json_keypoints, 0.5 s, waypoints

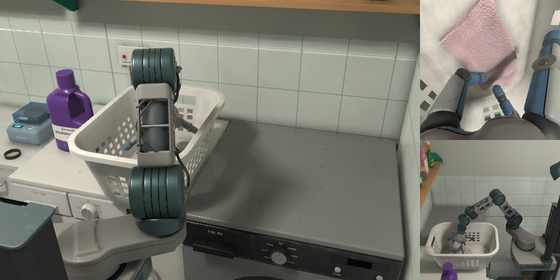R 599 48 69, 24 17 -96, 79 54 29, 22, tips 0 -19 157, 124 0 138, 0 21 157, -124 0 138. Camera -529 -492 811, 81 28 -51, 31 -95 -3
{"arm": {"points": [570.5, 27.6, 183.3, 582.9, 36.6, 62.5, 615.7, 59.1, 74.6], "thumb": [0.0, -19.5, 157.4], "index": [124.3, 0.0, 137.9], "middle": [0.0, 21.1, 157.2], "ring": [-123.7, 0.0, 138.4]}}

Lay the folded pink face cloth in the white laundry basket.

{"arm": {"points": [547.6, 17.6, 168.4, 564.1, 33.7, 49.7, 584.6, 53.2, 58.9], "thumb": [0.0, -13.8, 155.3], "index": [123.2, 0.0, 138.8], "middle": [0.0, 12.5, 154.1], "ring": [-122.7, 0.0, 138.9]}}
